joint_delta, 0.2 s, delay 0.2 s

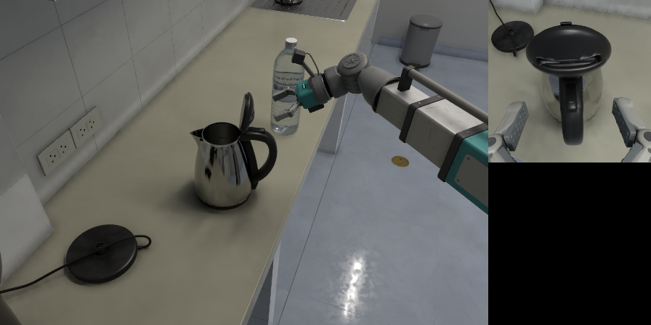R joints 87 84 62 59 -65 104, 242 -698 268, 80 -37 -47, -42 -91 0, 70. Torso joints 720. Camera 629 4 797, -31 -69 -66, -91 40 0

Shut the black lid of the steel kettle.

R498501501499502502460 T501
